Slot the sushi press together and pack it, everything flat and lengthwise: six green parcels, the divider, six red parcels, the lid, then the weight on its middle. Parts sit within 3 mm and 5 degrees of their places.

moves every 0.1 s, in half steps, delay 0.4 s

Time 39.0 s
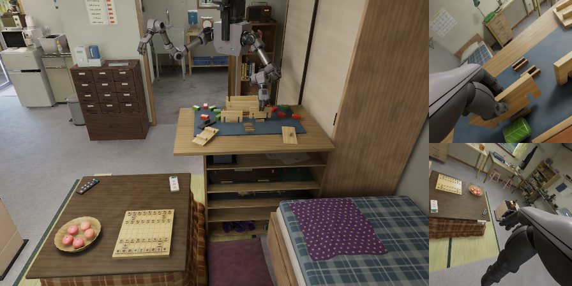C532 R373634811500600500442500418096t515488623i526605624m505606625r484606622l460602603e423651860 L587704689500600501500499600006t515463624i522441625m505441625r488459558l473463555e627675783

L438450547498534501500
L436476549498534501500
L438492547500536500500
L444498542500538500500
L450500537501538502500
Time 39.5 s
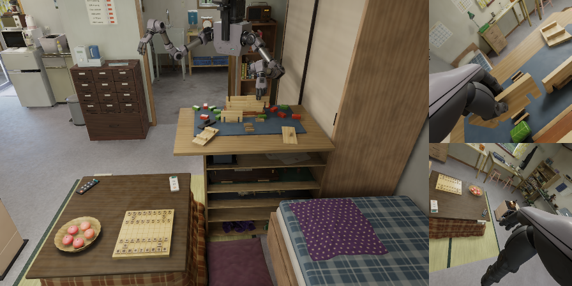C532 R374634811500600500442500418096t515488623i526605624m505606625r484606622l460602603e423651860 L580684694501600500514500599006t515463624i522441625m505441625r488459558l473463555e632667778

L456500532501536502500
L459500529501536502500
L462500527498536501500
L465500524498536501500
L467502526501536502500
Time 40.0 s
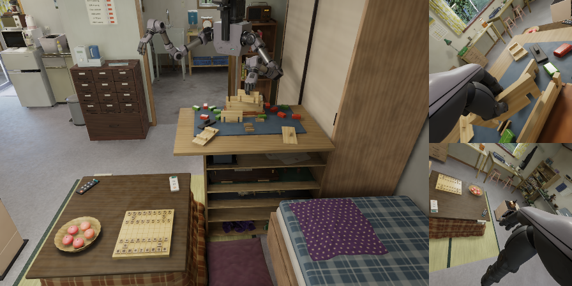C532 R374634811500600500442500418096t515488623i526605624m505606625r484606622l460602603e423651860 L564681706500600499546501589006t515463624i522441625m505441625r488459558l473463555e628671779

L468500524501538502500
L470500523500538500500
L468500521500536500500
L468500521501536502500
L471500522501536502500
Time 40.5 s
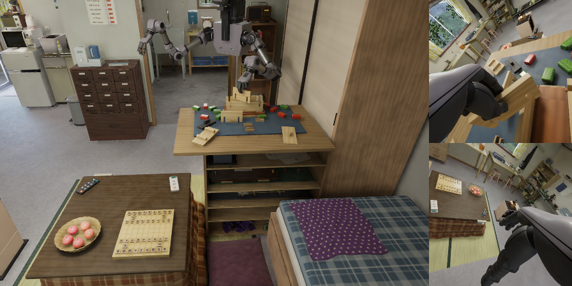C532 R374634811500600500442500418096t515488623i526605624m505606625r484606622l460602603e423651860 L554681713499600498573502568006t515463624i522441625m505441625r488459558l473463555e625673779

L473500520500536500500
L471500522498536501500
L471500522500536503500
L473500520501536502500
L471500519500534500500
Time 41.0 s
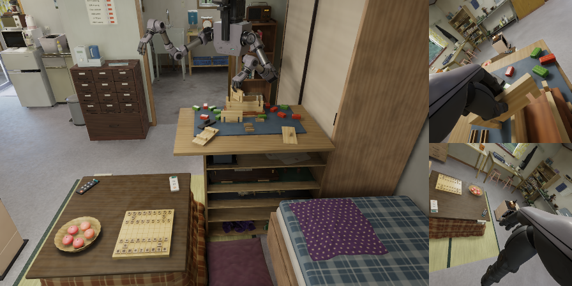C532 R374634811500600500442500418096t515488623i526605624m505606625r484606622l460602603e423651860 L546682720498600499592502539006t515463624i522441625m505441625r488459558l473463555e619675777

L479500515500524500500
L488500510502516499500
hold
hold
L500500500
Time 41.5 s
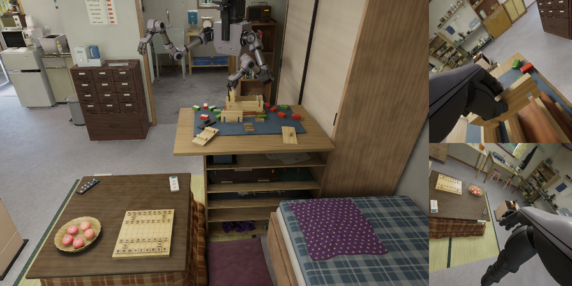C532 R374634811500600500442500418096t515488623i526605624m505606625r484606622l460602603e423651860 L538682725497600499600503505006t515463624i522441625m505441625r488459558l473463555e608678775

hold
hold
L500506500
L500510503
L500512503
L500510500498502501500
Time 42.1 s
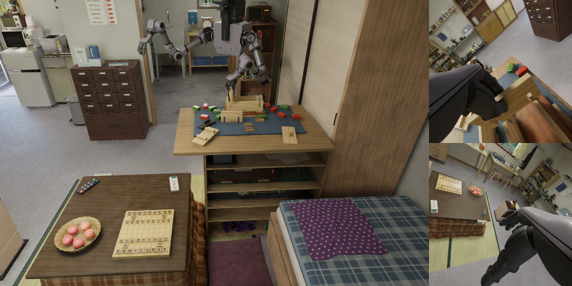C532 R374634811500600500442500418096t515488623i526605624m505606625r484606622l460602603e423651860 L536682727498600500600502498006t515463624i522441625m505441625r488459558l473463555e605679775

L500508500
L500508500500500500500
L500508500
L500508500
L500510500
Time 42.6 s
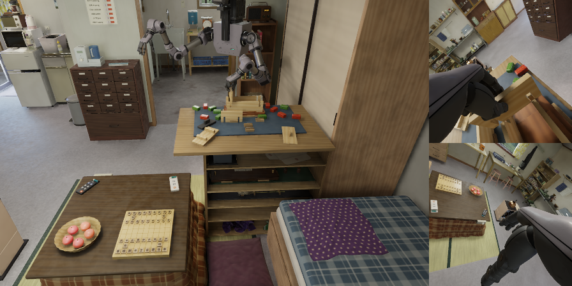C532 R374634811500600500442500418096t515488623i526605624m505606625r484606622l460602603e423651860 L536684727497600499600503498006t515463624i522441625m505441625r488459558l473463555e605680776

L500512500
L500512500
L500512500
L500510500
L500510500
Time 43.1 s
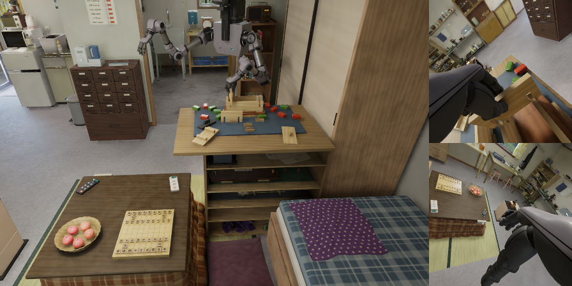C532 R374634811500600500442500418096t515488623i526605624m505606625r484606622l460602603e423651860 L536686727497600499600503498006t515463624i522441625m505441625r488459558l473463555e605681777

L500510500
L498512501
L497512500
L497512500
L497512500
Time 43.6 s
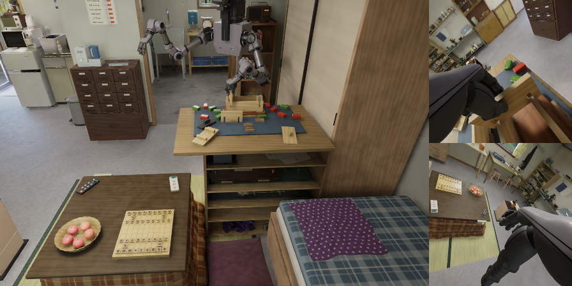C532 R374634811500600500442500418096t515488623i526605624m505606625r484606622l460602603e423651860 L536689727497600500600503498006t515463624i522441625m505441625r488459558l473463555e605682778

L497512500
L497510500
L498508501
hold
hold
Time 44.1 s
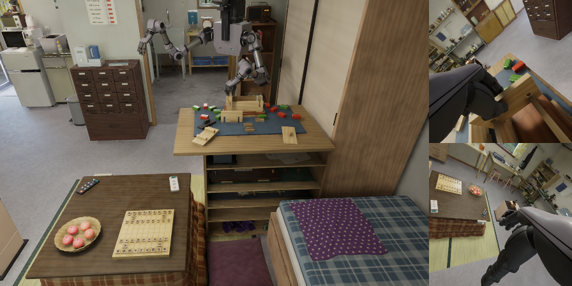C532 R374634811500600500442500418096t515488623i526605624m505606625r484606622l460602603e423651860 L536693727497600499600503498006t515463624i522441625m505441625r488459558l473463555e604684780

hold
hold
hold
L500502500
L500504497
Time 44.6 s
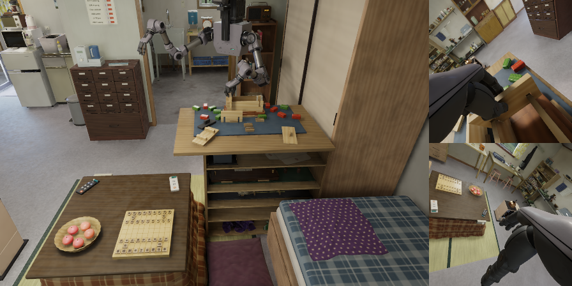C532 R374634811500600500442500418096t515488623i526605624m505606625r484606622l460602603e423651860 L535694727497600499600503498006t515463624i522441625m505441625r488459558l473463555e603685781

L500508500
L500510500
L500512500
L500512500
L500512500
L500512500
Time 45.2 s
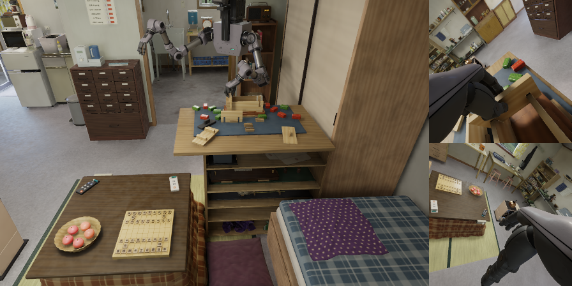C532 R374634811500600500442500418096t515488623i526605624m505606625r484606622l460602603e423651860 L535695727497600499600503498006t515463624i522441625m505442625r488459558l473463555e603685781

L500512500
L500512500
L500510500
L500510500
L500510500
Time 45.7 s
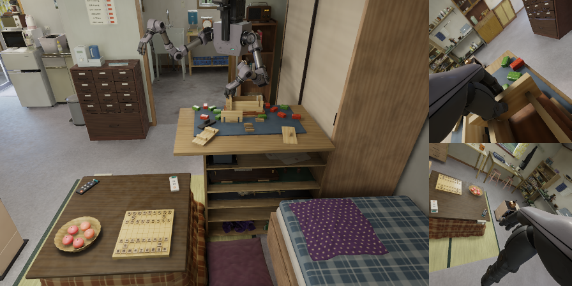C532 R374634811500600500442500418096t515488623i526605624m505606625r484606622l460602603e423651860 L535698727497600499600503498006t515463624i522441625m505442625r488459558l473463555e603686783

L500512500
L500512500
L500512500
L500512500
L500512500
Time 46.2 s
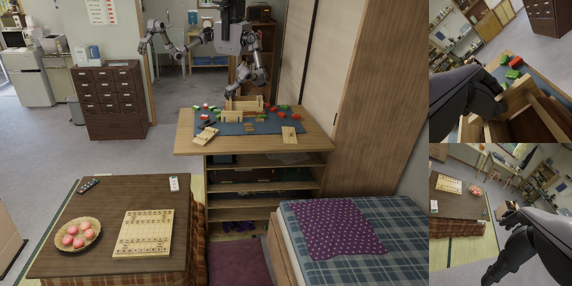C532 R374634811500600500442500418096t515488623i526605624m505606625r484606622l460602603e423651860 L535701727497600500600503498006t515463624i522441625m505442625r488459558l473463555e603687784

L500512500
L500512500
L500512500
L500510500
L500500500
